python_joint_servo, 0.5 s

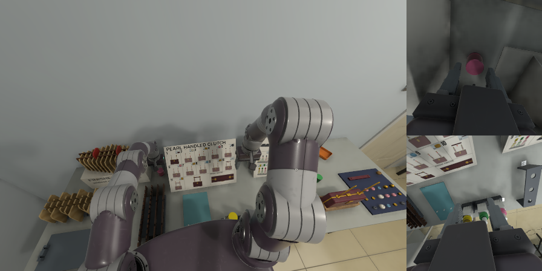R joints 21 3 31 112 0 33 -11, 348 -299 301, 0 0 -100, -17 -99 0, 54. L joints -6 75 18 42 0 45 0, 584 136 67, -1 0 -100, -10 -100 0, 54. Torso joints 819. Base. Camera 21 -20 915, 67 -17 -73, -24 -97 0
right.servo_j([0.368, 0.054, 0.547, 1.954, 0.004, 0.581, -0.198])
right.gripper.move(0.054)
left.servo_j([-0.100, 1.314, 0.318, 0.726, 0.001, 0.788, 0.002])
left.gripper.move(0.054)
torso.move(0.819)
base.move(0.000, 0.000, 0.000)

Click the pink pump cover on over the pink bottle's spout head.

left.servo_j([-0.103, 1.479, 0.259, 0.614, 0.001, 0.791, 0.005])
